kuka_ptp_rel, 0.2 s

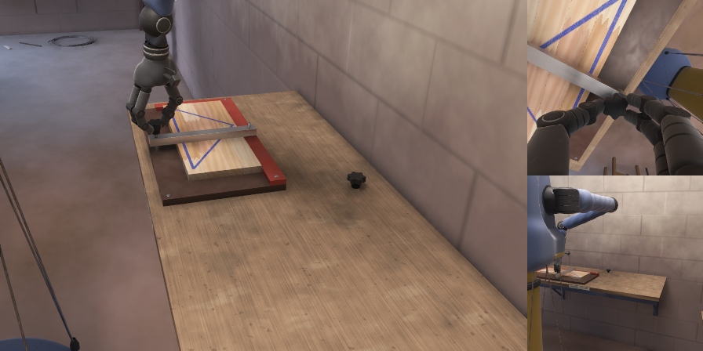R joints 95 16 -117 121 -58 -7 -6, 527 55 919, -5 11 -99, -96 -29 2, 32, tips 0 -28 176, 15 27 178, -15 26 178. Torso joints 821. Base. Camera 202 -1236 1475, 39 79 -48, 90 -43 2

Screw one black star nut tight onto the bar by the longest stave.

PTP_REL {A1 -0.06, A2 -0.26, A3 0.09, A4 -0.21, A5 -0.05, A6 0.07, A7 0.10}
GRIP(16.7)
